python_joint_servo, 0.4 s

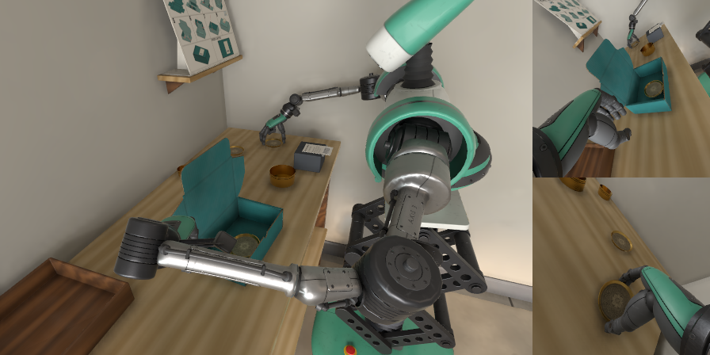R joints 62 71 -67 74 104 -42 -36, 568 -444 14, 2 1 -100, 90 43 2, 83, tips 15 -2 125, 24 95 126, 6 96 126, -10 42 56, -22 42 51. L joints 16 76 9 78 121 -91 -74, 441 473 188, 8 -19 -98, -38 90 -21, 26, tips 15 -26 124, 21 -68 126, 4 -67 125, -12 -68 121, -27 -69 109. Torso joints 217. Base. Camera 156 818 628, 29 -80 -52, -94 -33 -1
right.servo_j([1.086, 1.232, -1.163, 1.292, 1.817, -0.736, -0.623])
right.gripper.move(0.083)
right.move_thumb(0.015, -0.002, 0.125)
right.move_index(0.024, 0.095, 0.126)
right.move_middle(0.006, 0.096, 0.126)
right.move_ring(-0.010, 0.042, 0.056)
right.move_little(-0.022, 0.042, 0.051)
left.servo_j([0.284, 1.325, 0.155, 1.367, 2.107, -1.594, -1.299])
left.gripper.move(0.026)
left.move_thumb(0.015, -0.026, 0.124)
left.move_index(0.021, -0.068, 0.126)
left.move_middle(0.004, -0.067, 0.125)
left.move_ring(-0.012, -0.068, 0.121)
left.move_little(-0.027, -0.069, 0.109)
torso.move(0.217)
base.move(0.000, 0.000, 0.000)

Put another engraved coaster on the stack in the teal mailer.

right.servo_j([1.146, 1.289, -1.126, 1.374, 1.777, -0.821, -0.542])
right.gripper.move(0.068)
right.move_thumb(0.016, 0.010, 0.126)
right.move_index(0.024, 0.091, 0.127)
right.move_middle(0.006, 0.091, 0.126)
right.move_ring(-0.010, 0.044, 0.056)
left.move_index(0.021, -0.067, 0.125)
